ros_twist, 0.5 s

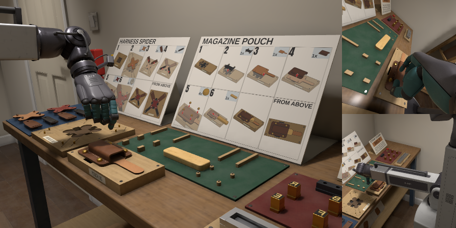R 635 -43 71, 0 0 -100, -1 -100 0, 12, tips 18 26 106, 17 70 108, 6 37 89, -9 31 78, -18 32 70. Base. Camera 355 -740 306, 54 80 -28, 82 -57 -6

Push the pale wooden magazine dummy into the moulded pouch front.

twist: {linear: {x: 0.000, y: 0.000, z: 0.000}, angular: {x: 0.00, y: 0.00, z: 0.00}}
gripper: {position: 0.093}
thumb: {thumb_x: -0.003, thumb_y: -0.060, thumb_z: 0.021}
index: {index_x: 0.013, index_y: 0.052, index_z: 0.009}
middle: {middle_x: 0.002, middle_y: 0.121, middle_z: 0.050}
ring: {ring_x: 0.000, ring_y: 0.000, ring_z: 0.000}
little: {little_x: 0.000, little_y: 0.000, little_z: 0.000}
cmd_vel: {linear: {x: 0.000, y: 0.000}, angular: {z: 0.000}}
